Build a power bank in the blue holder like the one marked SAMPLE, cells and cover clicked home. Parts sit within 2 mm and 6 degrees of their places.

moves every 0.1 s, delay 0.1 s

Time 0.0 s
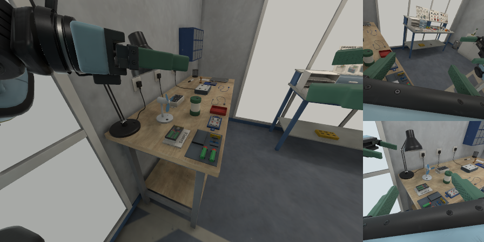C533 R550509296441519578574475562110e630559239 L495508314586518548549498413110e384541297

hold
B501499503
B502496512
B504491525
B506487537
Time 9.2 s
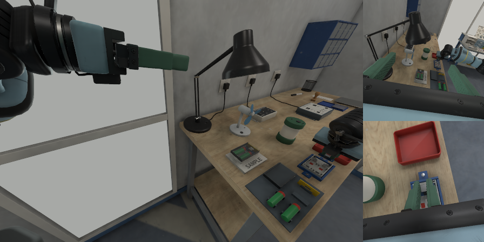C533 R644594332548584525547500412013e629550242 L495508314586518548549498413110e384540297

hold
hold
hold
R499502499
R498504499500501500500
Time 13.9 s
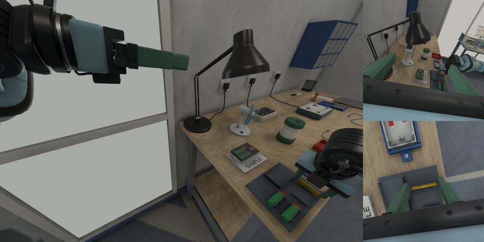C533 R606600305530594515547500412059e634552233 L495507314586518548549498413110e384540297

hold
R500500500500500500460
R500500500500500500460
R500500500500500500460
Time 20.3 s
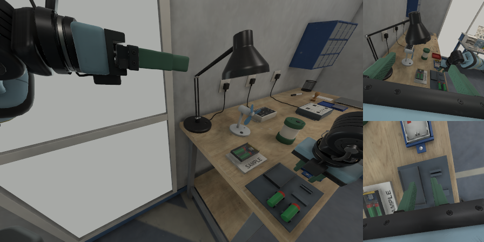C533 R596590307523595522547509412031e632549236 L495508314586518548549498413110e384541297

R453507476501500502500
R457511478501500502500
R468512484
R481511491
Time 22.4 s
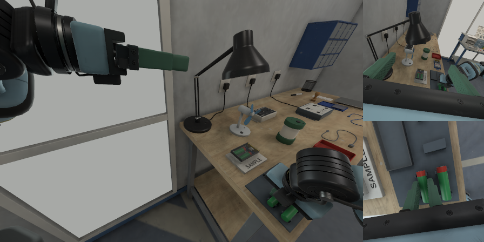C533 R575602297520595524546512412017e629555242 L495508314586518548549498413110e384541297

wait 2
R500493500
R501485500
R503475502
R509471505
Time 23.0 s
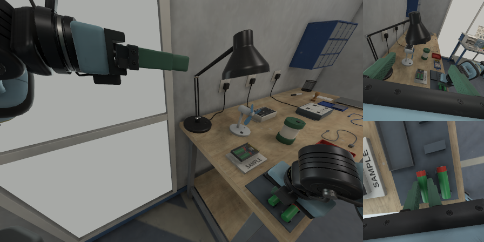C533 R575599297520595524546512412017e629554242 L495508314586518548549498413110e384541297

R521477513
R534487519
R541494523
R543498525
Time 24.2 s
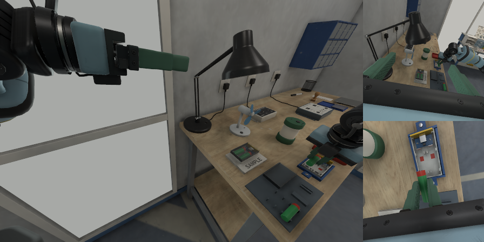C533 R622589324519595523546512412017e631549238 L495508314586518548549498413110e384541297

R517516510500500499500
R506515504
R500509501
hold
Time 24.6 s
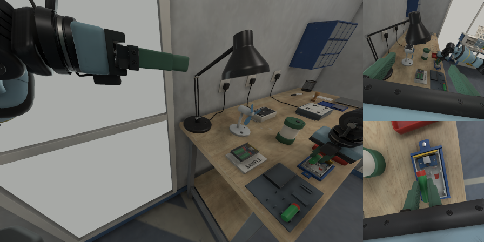C533 R630595329519595523546512412017e630551240 L495508314586518548549498413110e384541297

hold
hold
R499502500
R498504500
R498506500
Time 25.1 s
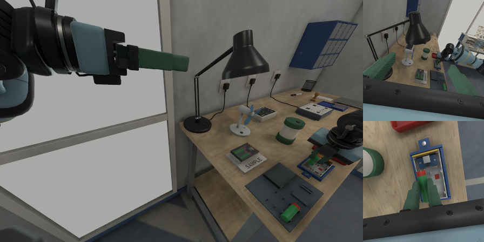C533 R630596329520595523546512412017e630552240 L495508314586518548549498413110e384541297

R498506500
R499506500
R500506500
R500504499500500501500
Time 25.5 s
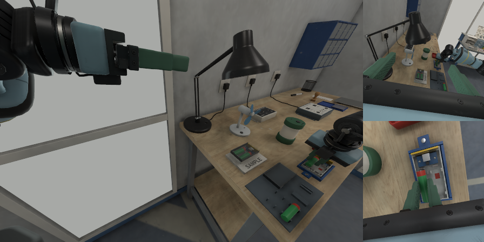C533 R629599329520595523546512412017e630553240 L495508314586518548549498413110e384541297

hold
hold
R500501500500500500515
hold
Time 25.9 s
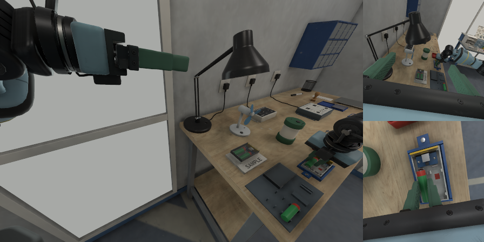C533 R629599329519595524546512412017e630553239 L495508314586518548549498413110e384541297

hold
hold
hold
hold
R500493500
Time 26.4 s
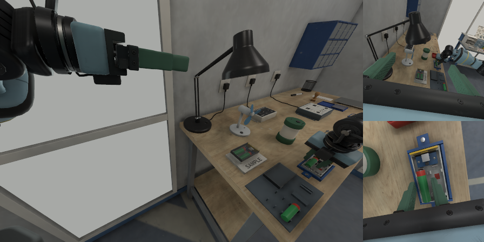C533 R629600329519595524546512412032e630553239 L495508314586518548549498413110e384541297

R501487498499500499500
R505488493495500495500
R509493488493500492500
R507501490494500493500
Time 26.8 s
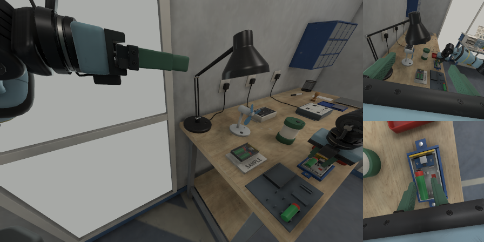C533 R631595327524595519547506412032e630551240 L495508314586518548549498413110e384541297

R504507495
R501508499499500499500
R501508500
R501511500
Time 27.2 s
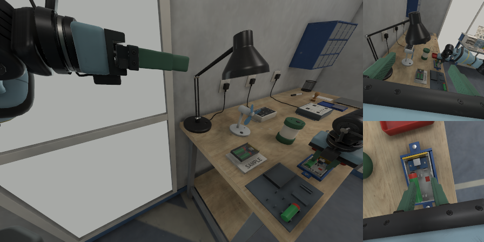C533 R632597325528595516547501412032e630551240 L495508314586518548549498413110e384541297

R501511500
hold
hold
hold
R500500500
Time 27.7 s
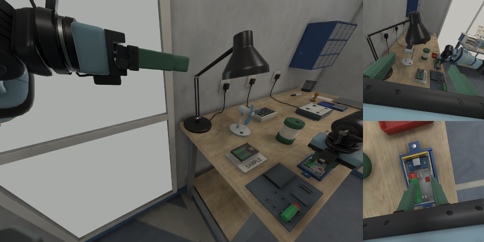C533 R633598325529594516547501412031e630552240 L495508314586518548549498413110e384541297

R499491499
R492479494e502488497
R481473487501500501500
R469482479501500502500
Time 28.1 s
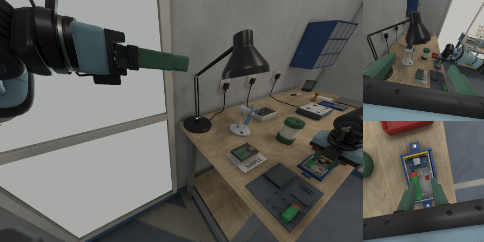C533 R631594323528595515547500412032e630549239 L495508314586518548549498413110e384541296

R461495473501500502500
R458502470502500502500
R457502470502500503500
R456501470502500503500
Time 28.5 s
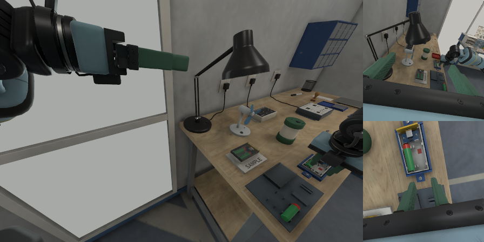C533 R615590312526595518547504412032e634549233 L495508314586518548549498413110e384541297

R456501470501500503500
R456502470501500503500e501499498
R456503470501500502500e499497503
R457507471501500502500
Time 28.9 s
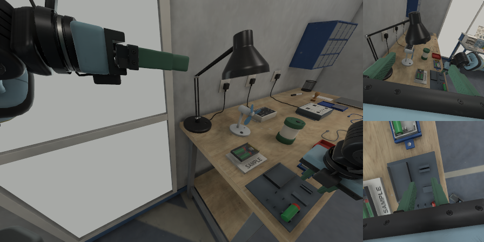C533 R596590299523595521547508412032e635549230 L495508314586518548549498413110e384541297

R461511474501500502500
R472512481
R483511488
R492506495
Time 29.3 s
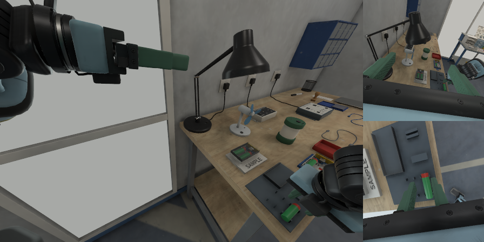C533 R580593288521595523547511412032e633550234 L495507314586518548549498413110e384540297

R497502499
hold
hold
R502504501500500500496
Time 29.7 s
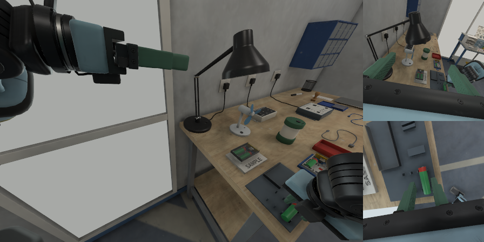C533 R578595287521595523547511412032e633551235 L495507314586518548549498413110e384540297

R503509502
R504512503
R503513503
R502512501
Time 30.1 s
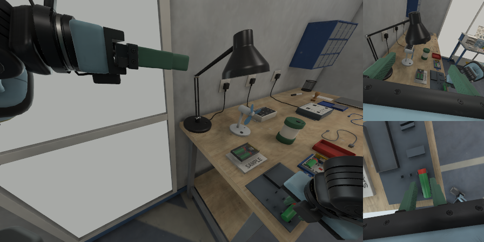C533 R579598287521595523546510412028e633553234 L495507314586518548549498413110e384540297

R501509500
hold
hold
R500500500500500501473
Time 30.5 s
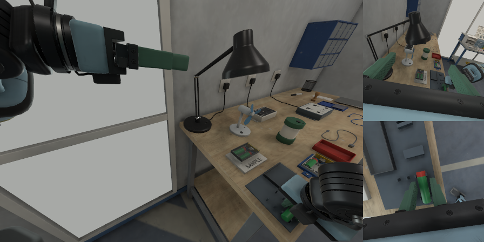C533 R580602288521595523547510412028e633555234 L495507314586518548549498413110e384540297

hold
hold
hold
hold
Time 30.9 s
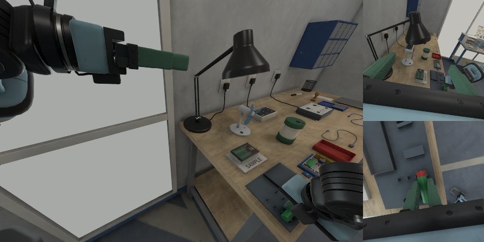C533 R580602288520595523546511412017e633555233 L495507314586518548549498413110e384540297

hold
R500493500
R500485500
R503476502
R508471506
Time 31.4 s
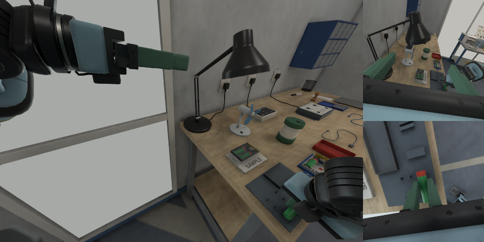C533 R580598288520595523547511412017e633553233 L495507314586518548549498413110e384540297

R521477514e504486492
R533487521501500500500
R540495525502500501500
R542499526503500501500
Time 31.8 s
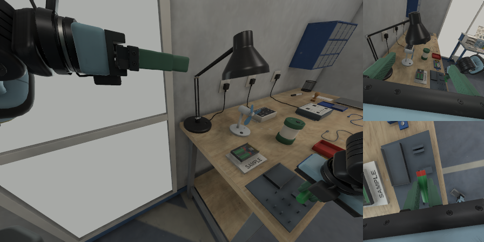C533 R591590295520595523546512412017e635549230 L495508314586518548549498413110e384541297

R543499527
R542499527502500500500
R542499527502500501500
R542500527502500501500
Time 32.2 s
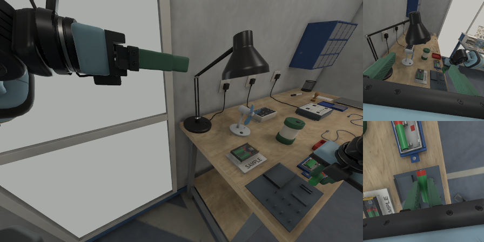C533 R609590307518595525546515413017e636550226 L495508314586518548549498413110e384541297

R541500527503500501500
R540501526
R536507523502500500500
R528513519
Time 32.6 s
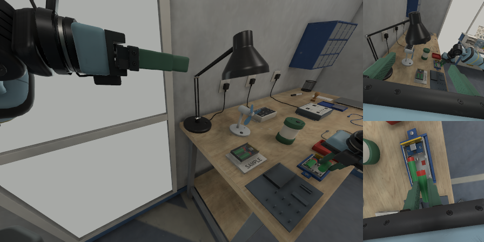C533 R627590319516595528546518413017e636550228 L495508314586518548549498413110e384541297

R516516511e498503505
R505515504e500502500
R500509501501500500500
hold
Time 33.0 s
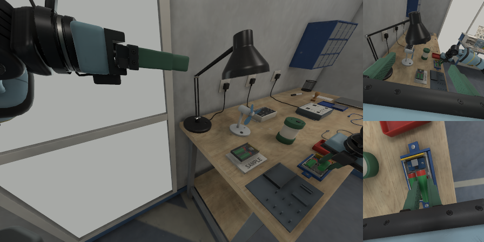C533 R633596322516594529546519413017e635552230 L495508314586518548549498413110e384540297

hold
hold
R498502499
R497505499
R498507499
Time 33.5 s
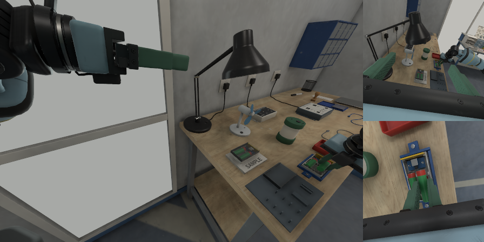C533 R633597322516594529546519413017e635552230 L495507314586518548549498413110e384541297

R499507499
R500504500
R500501500
hold
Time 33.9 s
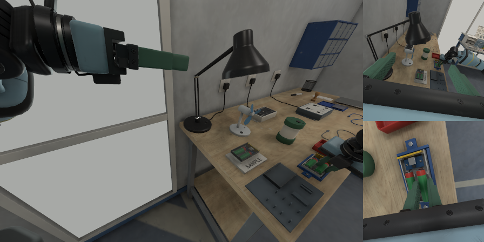C533 R632599322516594529546519413017e635553230 L495507314586518548549498413110e384541297

hold
R499500500499500500515
hold
R500500500500500500500
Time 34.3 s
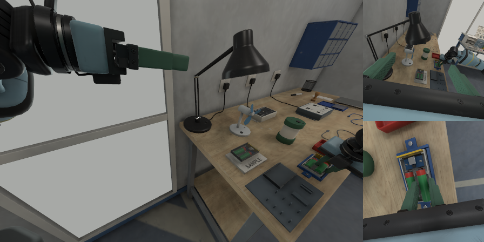C533 R632599322516594529546519413029e635553230 L495507314586518548549498413110e384541297

hold
hold
hold
R500493501
R499487502498500499500
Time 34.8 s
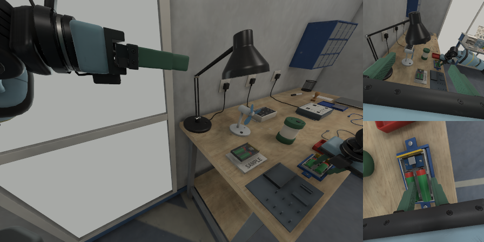C533 R632599322516594529546519413032e635553230 L495507314586518548549498413110e384541297

R498489508494500494500
R496496513490500490500
R496501512490501491500
R497505507493501494500
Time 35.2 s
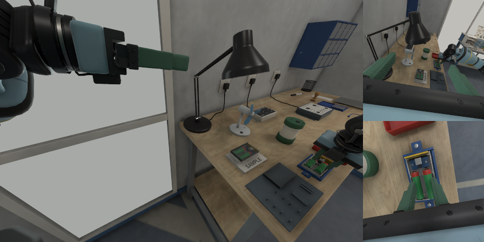C533 R632595325524595521547508412032e631551238 L495507314586518548549498413110e384541297

R499507503
R500509500
R501511500
R501511500
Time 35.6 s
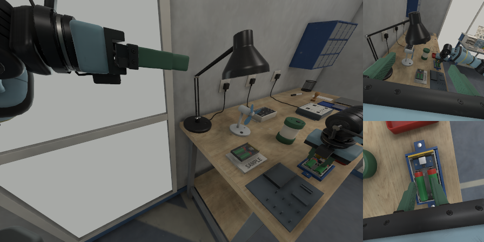C533 R631597327529595515546500411032e628551243 L495507314586518548549498413110e384541297

hold
hold
hold
R501500500
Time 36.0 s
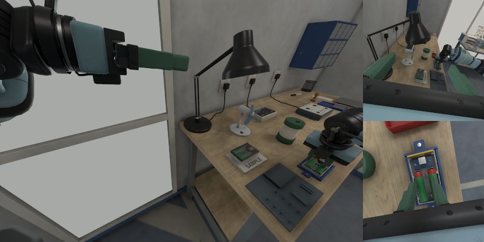C533 R631598327530594515546499411032e628551243 L495508314586518548549498413110e384541297

R499491500
R489479497
R476474493501499500540
R462484490500499500540
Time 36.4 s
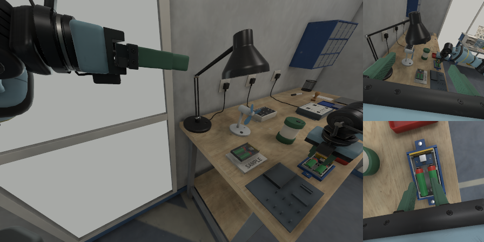C533 R627592326529594515547500412032e628550243 L495507314586518548549498413110e384541297

R452496487500500500540e499497501
R449503486500499500527e497499505
R449504486e495500508
R450509486500500500500
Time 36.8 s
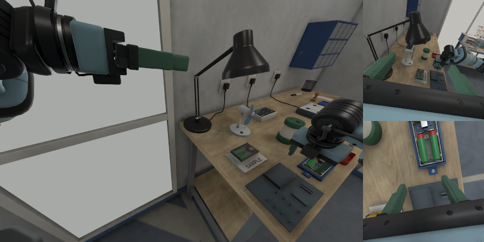C533 R607590320530594516548500412073e628548244 L495508314586518548549498413110e384540297

R454511487
R466513491
R479511495
R491507497500499500500
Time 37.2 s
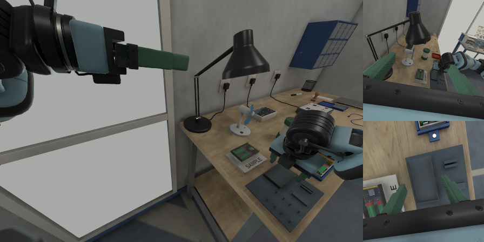C533 R590595316530594516548500412073e625550248 L495507314586518548549498413110e384541297

R497502499
R500500500
hold
R501500501500500500493
R504503502500501500500
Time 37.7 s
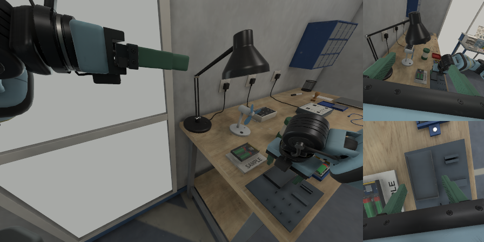C533 R588596315530594517548500412073e624551249 L495507314586518548549498413110e384541297

R506507504
R508511505499501500500
R508512505
R505511503
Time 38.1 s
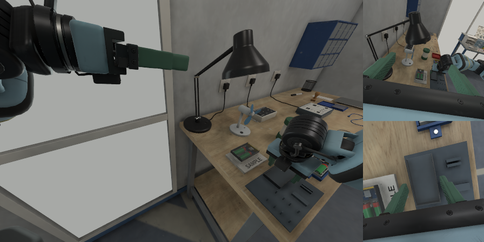C533 R591599317530594516547499412066e624552249 L495507314586518548549498413110e384541297

R502509501
R500505500
hold
hold
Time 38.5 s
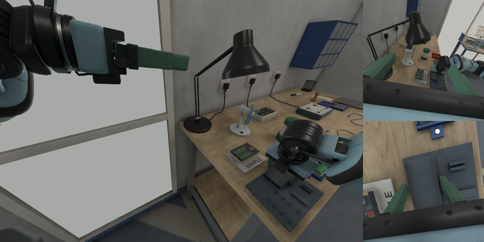C533 R592602317530594515547499412066e624554249 L495507314586518548549498413110e384541297

R500499500500500500460
R500500500500500500460
R500500500500500500460
R500500500500500500490
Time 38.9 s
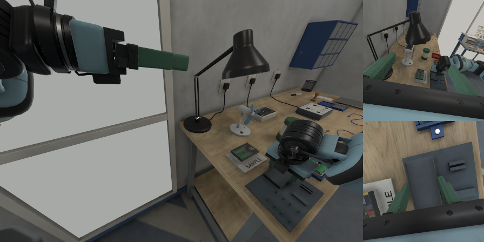C533 R592602317530594515547499412058e624554249 L495507314586518548549498413110e384541297

R500500500500500500490
R500500500500500500490
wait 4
R500492500
R501483500
R505474501
R512470502501501501500
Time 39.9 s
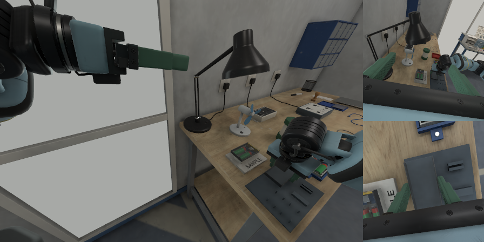C533 R592599317530594516547499412057e624552249 L495507314586518548549498413110e384540297

R528476506
R543487509501500501500
R550494511502500501500
R551496511503500500500e509495486
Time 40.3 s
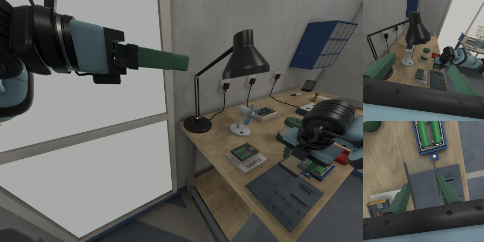C533 R604589320529594516547501412057e627549245 L495507314586518548549498413110e384541297

R551497510502500500500
R550498510502500501500
R543507509502500501500
R532515507502500500500
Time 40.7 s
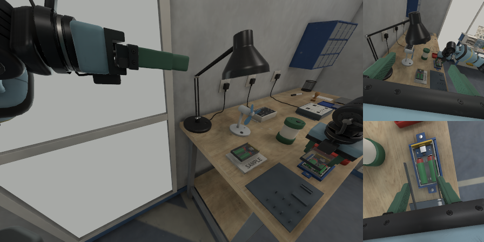C533 R626588325527594519546504412057e630547240 L495508314586518548549498413110e384541297

R517518504
R506516501
R500509500
hold
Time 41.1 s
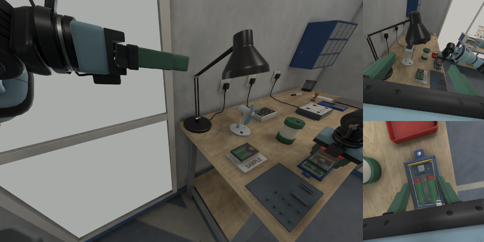C533 R635594327527594521546506412057e631550239 L495508314586518548549498413110e384541297

R500500500
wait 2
R499502501500499500500
R498504502
R499505501501499500500
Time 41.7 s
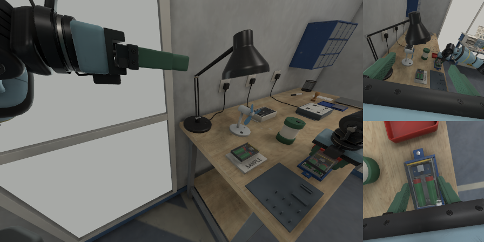C533 R635596327527594521547506412057e631551239 L495508314586518548549498413110e384541297

R500503500
R501502499
R501502499500499500500
R500503499
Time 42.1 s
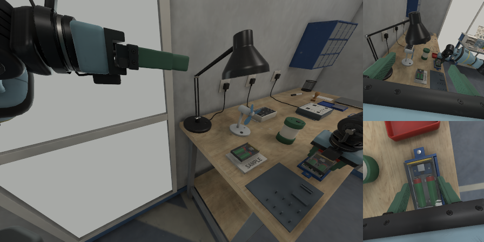C533 R635597327527594522548507412057e631552239 L495508314586518548549498413110e384541297

R500503500
R499502501499501499500
R499501502498502499500
R499501502497501498500
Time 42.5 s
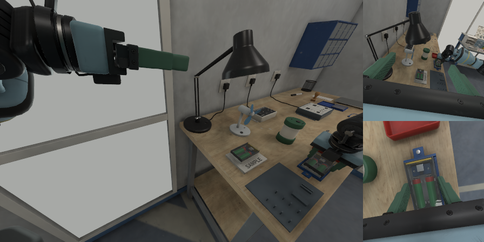C533 R635598327527594522548506413057e631552239 L495508314586518548549498413110e384541297

R499502501496500498500
R499505500497500499500
R500506500498500499500
R500506500
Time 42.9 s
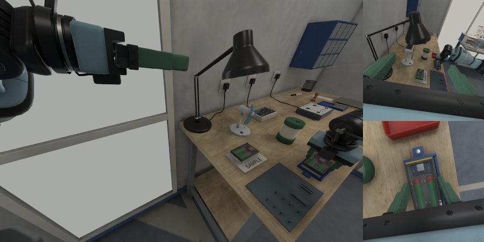C533 R634599327530594517547500412057e629552242 L495508314586518548549498413110e384541297

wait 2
R500503500
R500501500
R500499500
R500497500
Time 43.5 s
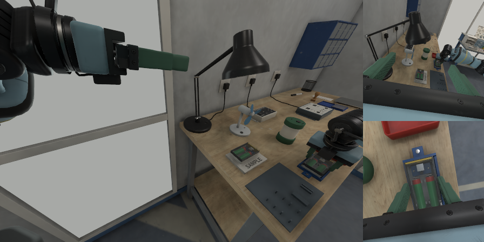C533 R634599327530594516547499412057e629552242 L495508314586518548549498413110e384541297

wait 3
R500499500
hold
hold
R500498500
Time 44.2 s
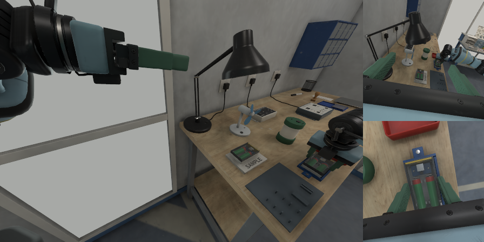C533 R634598327531594516547499412057e629551242 L495508314586518548549498413110e384541297

hold
hold
hold
R500502500
R500503500500500500514
